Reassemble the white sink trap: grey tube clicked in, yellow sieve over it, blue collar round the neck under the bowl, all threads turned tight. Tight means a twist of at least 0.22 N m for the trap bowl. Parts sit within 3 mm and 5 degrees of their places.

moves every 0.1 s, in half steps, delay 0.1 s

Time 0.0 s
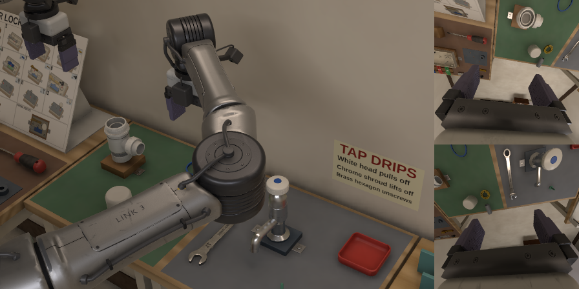C537 R477675503500600500581500441094e492643424 L399667556500600500581500441094e319631538

hold
B500501496
B500503487
B500507474
B500511461
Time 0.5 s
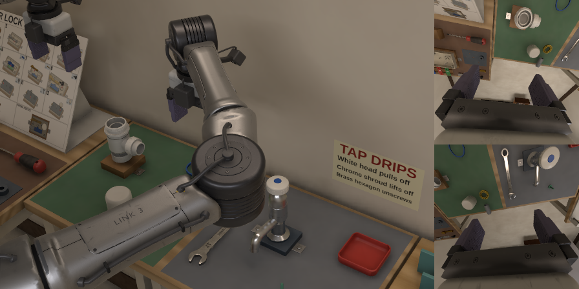C537 R480675499500600500578500438094e492643420 L403667555500600500579500438094e323631540

B499514448
B499516438
B498519431
B497520426
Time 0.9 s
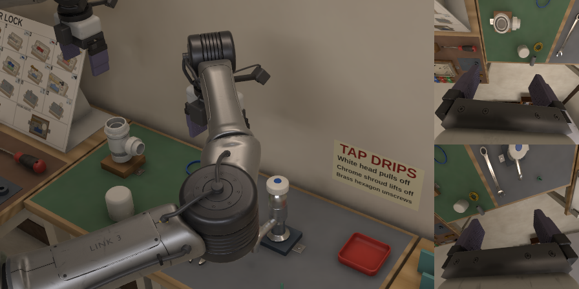C537 R489675481500600500567500426094e487643400 L423667548500600500567500426094e342631548

B496521422
B495521421
B493520423
B492518428
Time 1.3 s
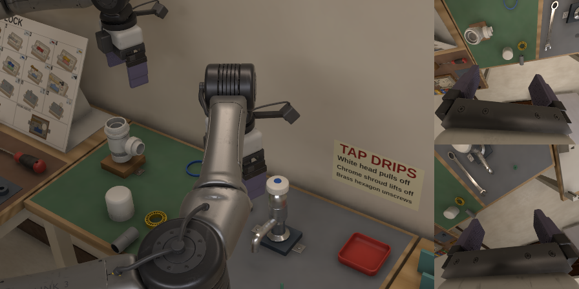C537 R494675453500600500548500412094e474643375 L445667534500600500548500412094e366631552

B492516434
B493514443
B494511454
B495507466
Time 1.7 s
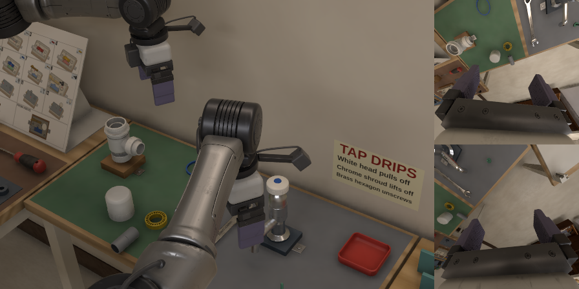C537 R493675431500600500533500405094e461643357 L459667519500600500533500405094e384631550

B497504478
hold
hold
hold
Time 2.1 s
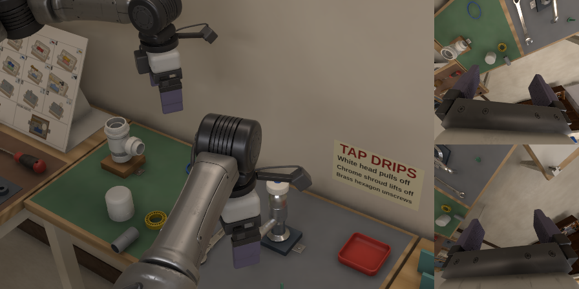C537 R493675426500600500529500404094e457643353 L462667515500600500529500404094e388631549

hold
hold
L500498500500502500468
L497494497500506502500
L491494494499516504500
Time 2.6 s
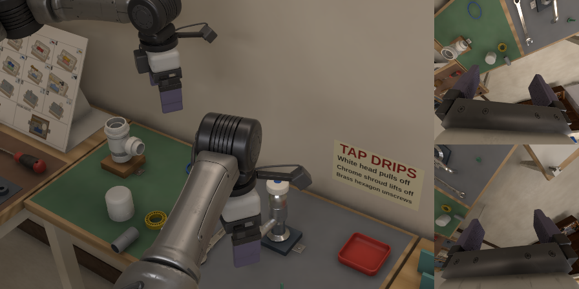C537 R493675426500600500529500404094e457643354 L462667515500600500528500404094e388631549

L480514487498536508500
L469540483499556514500
L460564476500574518500
L455576473503584521500e508528500
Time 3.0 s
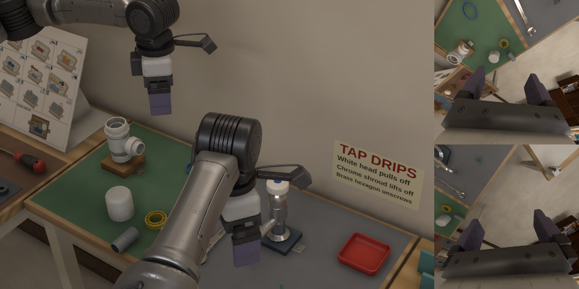C537 R493675426500600500529500404094e457643354 L457671512492600501498500400066e388635550

L453582473507590522500e509528498
L452582475509592523500e512526494
L454584477514592520500
L456582476517590516500
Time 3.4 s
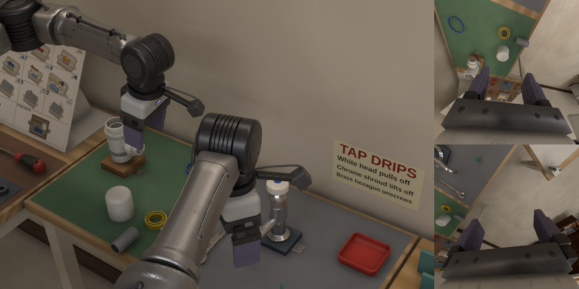C537 R493676426500600500529500404094e457643354 L447689507481597515437500422062e391641549

L458584476517590514500
L460584476520590511500
L462584477521590507500e515522487
L463584475522588503500e515522487
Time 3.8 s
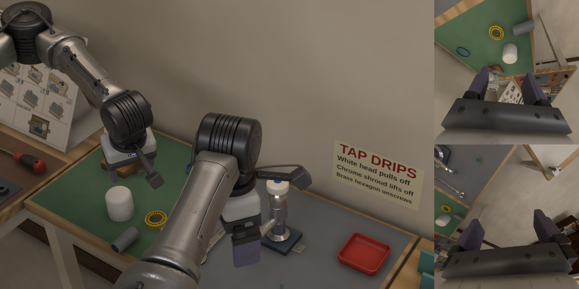C537 R493675426500600500529500404094e457644354 L438706502491592539403500477062e394647547

L465584473523586499500e515526489
Re500498500 L467582474521584497500e513528487
L473576475518574494500
L478564479512560494500
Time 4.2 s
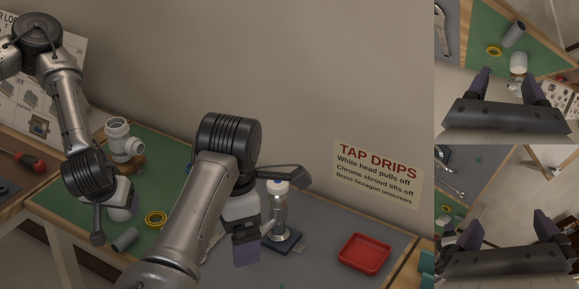C537 R493675426500600500529500404094e457643354 L431724497520584550408500538062e397653544

L487548487507540496500
L493534494503520497500
L499518498
L500506498500502500500
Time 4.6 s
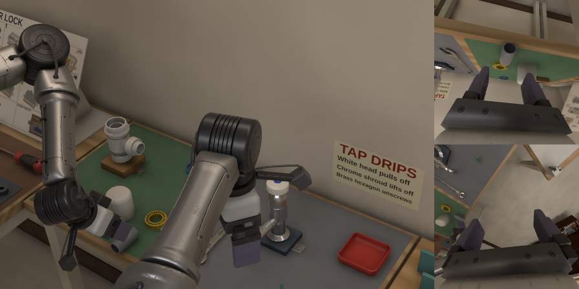C537 R493675426500600500529500404094e457643354 L428733494535581547420500560062e397657543

L500500500
hold
hold
L502518500500500500480
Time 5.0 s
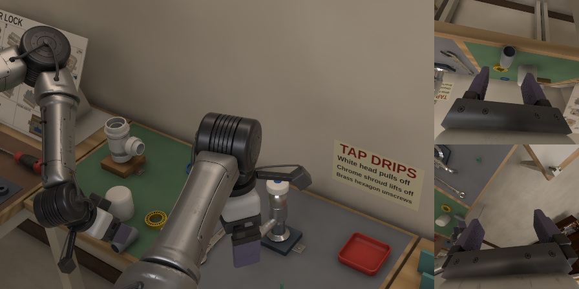C537 R493675426500600500529500404094e457643354 L428734494535581547420500561062e397657543

L503536503
L503548503
L502550500500502500500
L502540500
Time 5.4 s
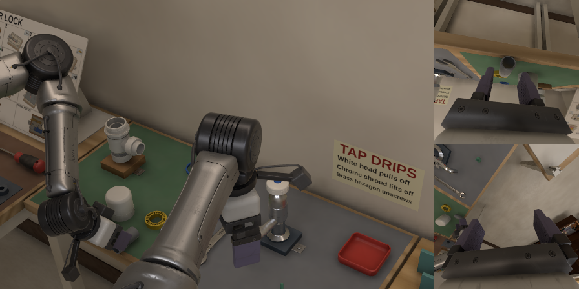C537 R493675426500600500529500404094e457643354 L429742495536581547421500561042e398663541

L500526500
L500512500
hold
hold
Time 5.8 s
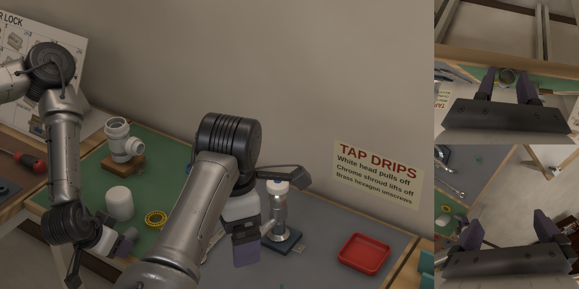C537 R493675426500600500529500404094e457643354 L429746494536581546421500561042e398665541

L500500500500500500460
L500500500500500500460
L500502500500500500460
L500502500500500500462
hold
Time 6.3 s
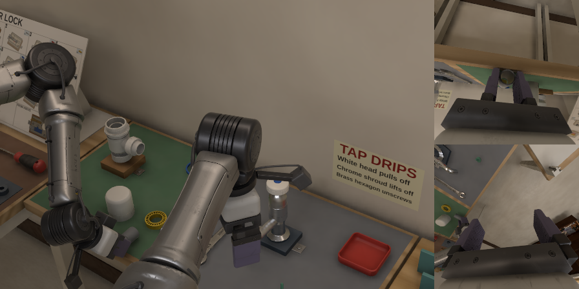C537 R493675426500600500529500404094e457643354 L429746494536581547421500561027e398665541

hold
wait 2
L500476500
L499446504500498500500e497458512
L498412516495488503500
